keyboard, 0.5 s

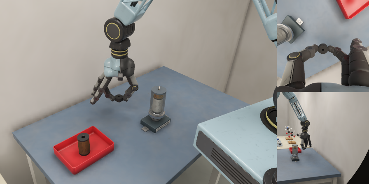R -49 543 827, 0 100 0, -100 0 -5, 27, tips 0 -26 175, 30 100 175, 0 24 177, -30 101 174. Camera 1453, 3 53 85, 100 -5 0

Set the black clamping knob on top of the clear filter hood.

> d54 r67 s9 q45 x14 index 0 4 -2 ring 0 -3 1
